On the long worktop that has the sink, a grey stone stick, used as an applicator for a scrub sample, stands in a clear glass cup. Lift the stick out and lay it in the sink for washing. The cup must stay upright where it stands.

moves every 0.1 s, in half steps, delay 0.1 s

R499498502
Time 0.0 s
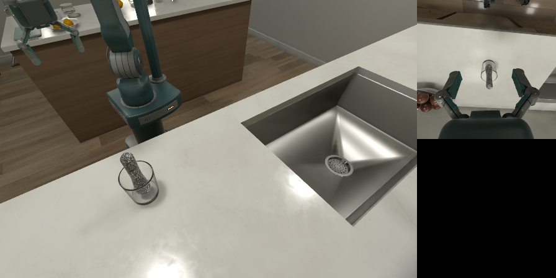C548 R421545348500600500576500565070

R500502496504506500500
R502506490510514495500
R505514482518522492500
R506520474523532492500
R505524470527536491500
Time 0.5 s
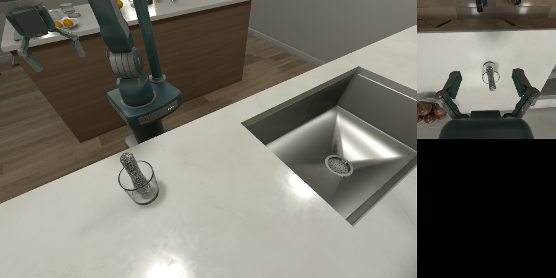C548 R423548345505599512585489551070

R508526469530538490500
R508526467530540488500
R508526467530542488500
R510526469530542488500
R510526469530540488500
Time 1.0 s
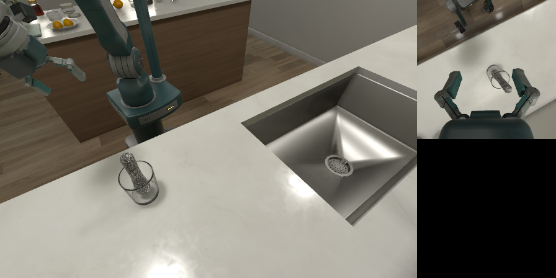C548 R425556335525591534595471509070

R510524468530540488500
R510526468530540490500
R512526468530540490500
R512524468530540488500
R512524470530540488500
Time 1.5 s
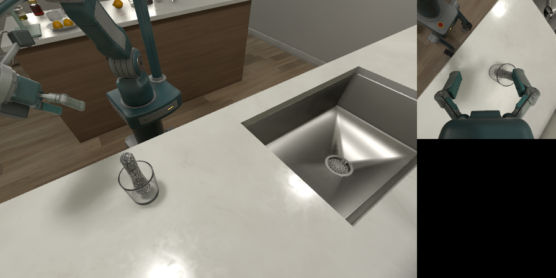C548 R428564326549575544586465464070

R512526468530542488500
R512526468530542488500
R514524469530540490500
R516524470530540490500
R518526470528542487500
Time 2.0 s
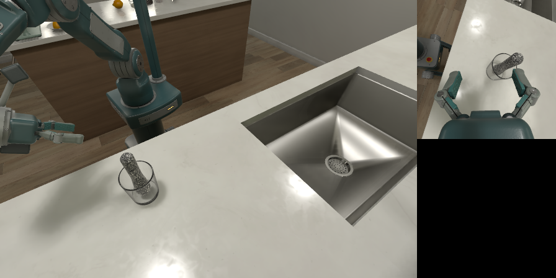C548 R432572316573556539561473426070

R519526473528542487500
R521524474530540490500
R522522476528538489500
R524522481525538490500
R522516487523532492500
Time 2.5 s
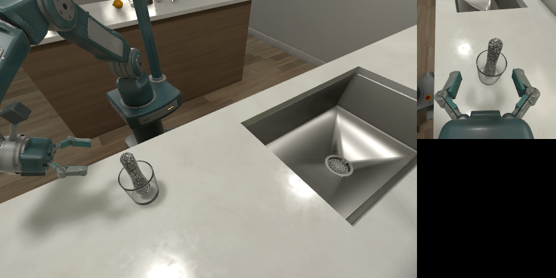C548 R438580309589539521526492404070

R521508495517524494500
R513504501510514497500
R505498504503506499500
hold
hold
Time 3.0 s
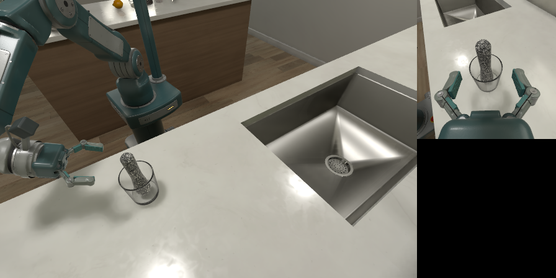C548 R441582308593535513514500401070

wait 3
R500494504
R500492506
hold
hold
R513508505
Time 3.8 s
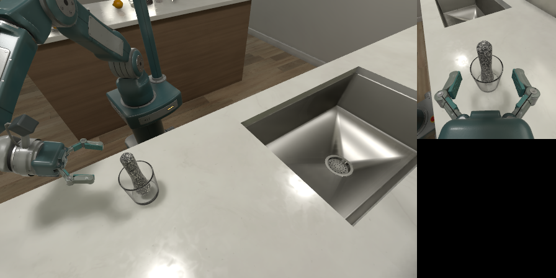C548 R441581308593535513514500401070

R529522509501500498500
R540530513
R544530513501500498500
R542524512
R537516510501500498460
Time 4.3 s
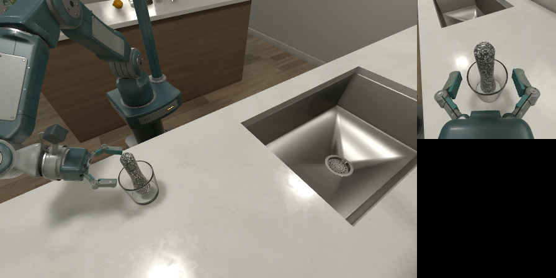C548 R451589310593533514514501401070

R525508507500500500460
R515502506498500499460
R507498505498500499460
R501498503500500500460
R499498502500500500490
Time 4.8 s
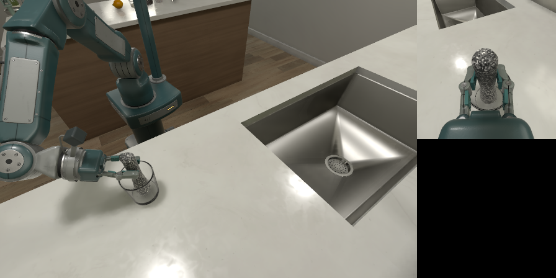C548 R455590311593533514515500401026

R499498502500500500490
R499498502500500500490
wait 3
R499482504
R499462504
R499434502
R501414503
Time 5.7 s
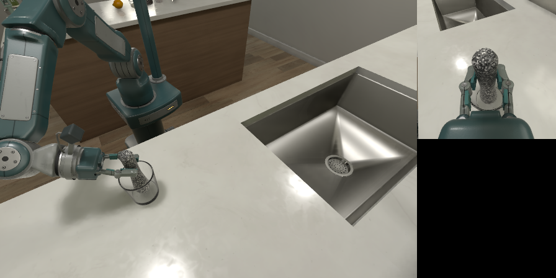C548 R455586311593533514514501401026

R500406504
R499410504
R499428504
R501448503
R501470503
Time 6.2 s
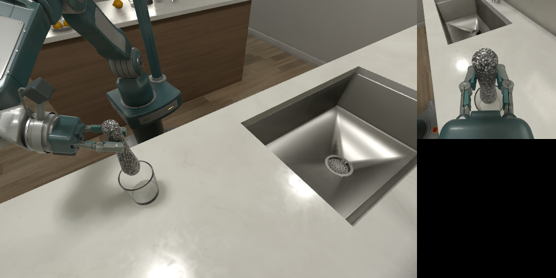C548 R455564311593533514514500401026

hold
hold
hold
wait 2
R499498502
hold
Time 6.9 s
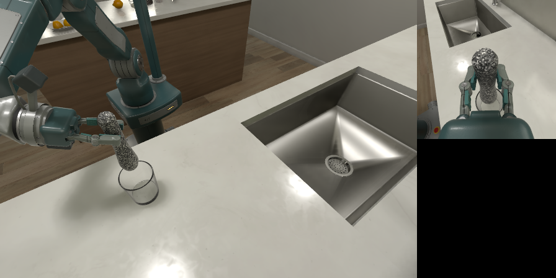C548 R455563311594533514514500401026

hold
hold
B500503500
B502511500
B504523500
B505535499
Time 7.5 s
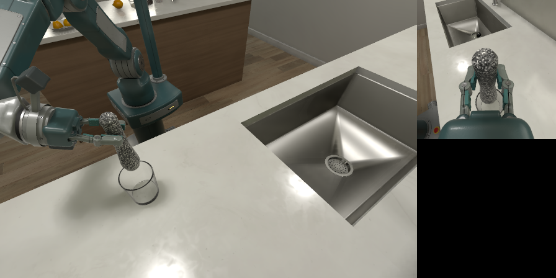C548 R458563312594532514514500401026

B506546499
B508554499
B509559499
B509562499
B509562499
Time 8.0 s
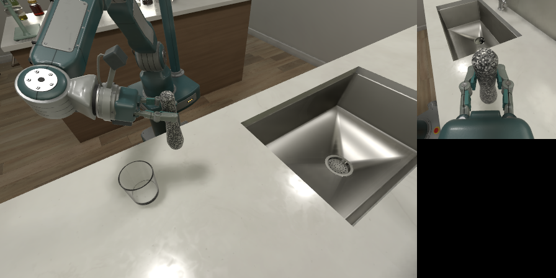C548 R484563329594533513514500401025

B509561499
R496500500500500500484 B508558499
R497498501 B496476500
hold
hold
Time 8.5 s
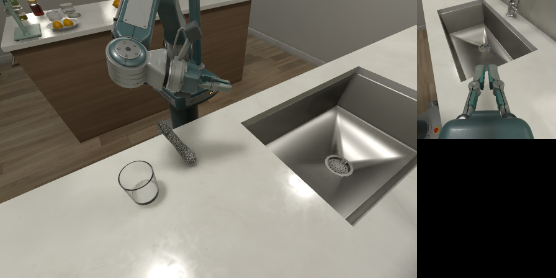C548 R503560341593534514516498401000

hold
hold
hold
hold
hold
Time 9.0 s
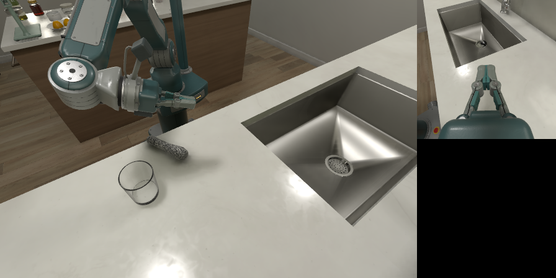C548 R490562334594533513514500401000

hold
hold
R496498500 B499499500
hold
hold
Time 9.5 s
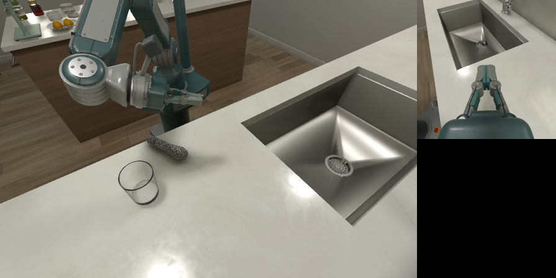C548 R491562335594533513514500401000

hold
hold
R486506508501506509540
R473516515502514518540
R457526522505520526540
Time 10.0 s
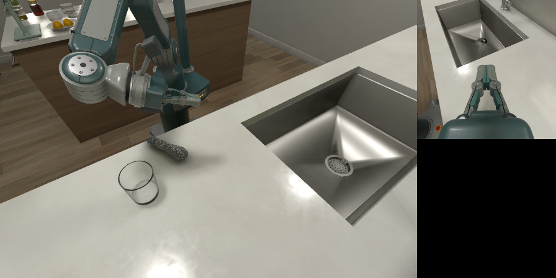C548 R488564336592539509509502400006

R447534527507524533540
R442540529505528536538
R441544531506528539500
R439546530508528540500
R440546528506530539500
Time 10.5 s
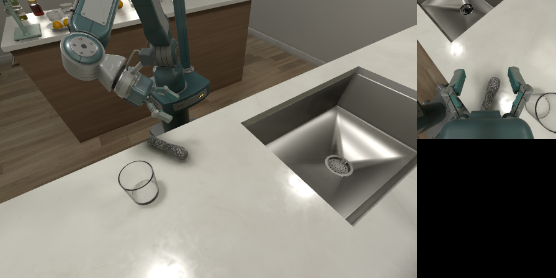C548 R472577343574567492482508402060

R442548529506530539500
R444552528508528540500
R453554523506528539500
R463552518506526534500
R479544511504520527500
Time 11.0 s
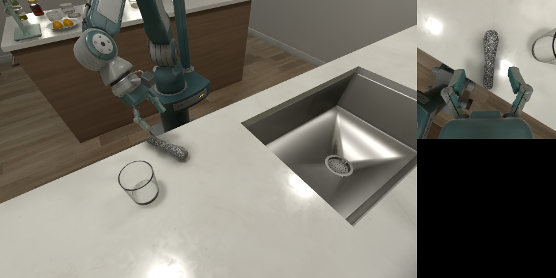C548 R459591350543588481455503411060

R490534503503514520500
R497518501502508511500
R500504500
hold
hold
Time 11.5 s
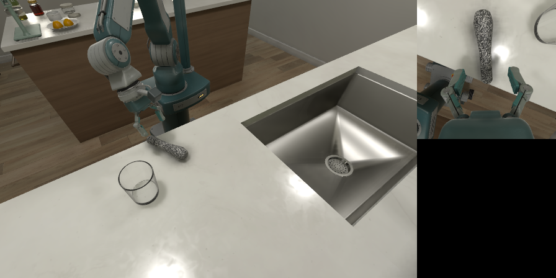C548 R458597350533592480449500414060

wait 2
R504512501
R506530500
R511542498
R514544497500498500500
R514548497
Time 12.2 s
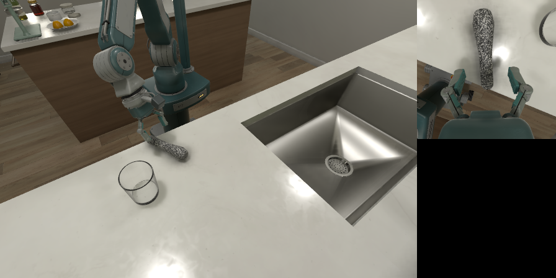C548 R460604349533592480449500414060

R512546496
R512540496
R510530497500500500460
R507520498500500500460
R504510500500500500460
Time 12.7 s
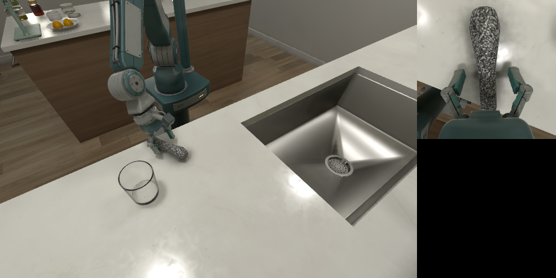C548 R463615348533592481449500414055

R502502501500500500460
R500498500500500500468
R499498502
hold
hold
hold
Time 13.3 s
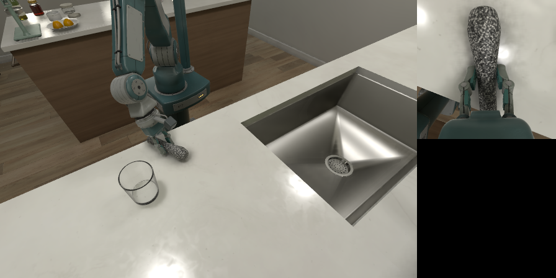C548 R463616348533592481450500414027

R499482502
R499462502
R499434502
R497414501
R497404501
R499410504
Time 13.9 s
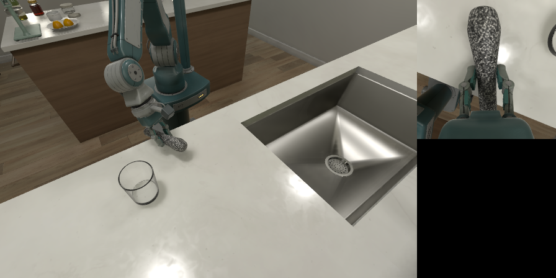C548 R463602347533592481449500414027

R499428502
R499448502
R499472502
R499488502
hold
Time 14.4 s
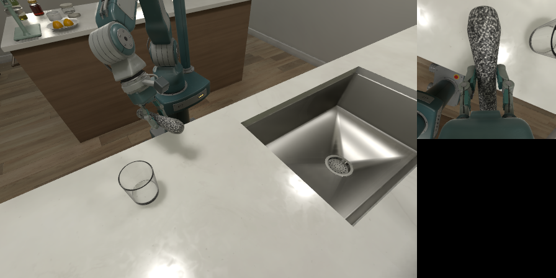C548 R463589348533592481449500414027

hold
R518496509
R541496516
R566494523500496500500
R583494530
R595494532500494500500
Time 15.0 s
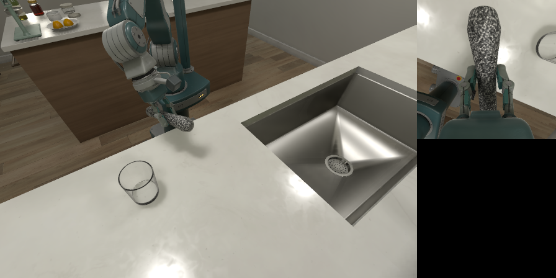C548 R474589351533593481451500413027

R601494532498490499500
R603494533498486499500
R606496532500482500500
R606496530500480500500
R604498529500480500500
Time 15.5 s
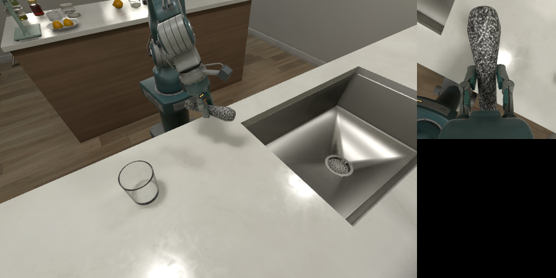C548 R503589359534593485462499408027

R605500528500478500500
R605502528500476500500
R605506528500476500500
R604508525500476500500
R605512523500474500500
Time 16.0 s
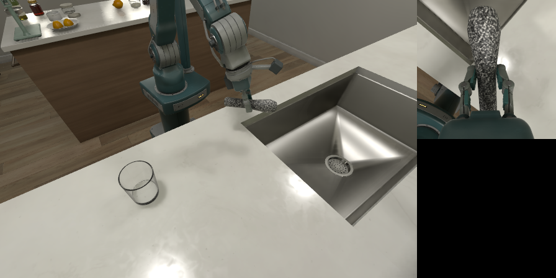C548 R532591366535593493482499402027

R603516522500472500500
R602526520499470502500
R599534517499468502500
R593546514499466502500
R588556510500464500500
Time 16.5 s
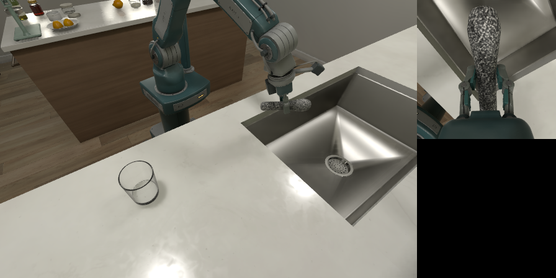C548 R561599371533594502510499401027

R577568506500462500500
R566580502499462502500
R554590499499464502500
R542596497499466502500
R532600495500474500500
